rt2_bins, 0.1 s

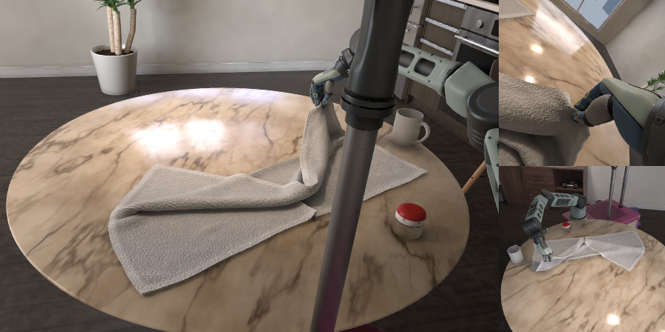R 853 553 857, 0 1 -100, -15 99 1, 2, tips 13 30 105, 17 44 106, 7 45 106, -11 39 103, -23 40 92. Camera -310 122 1337, 75 43 -50, 52 -85 5

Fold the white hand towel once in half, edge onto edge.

0 132 115 139 128 128 127 255 128 128 128 128 128 128 128 128 128 128 128 128 128 128 128
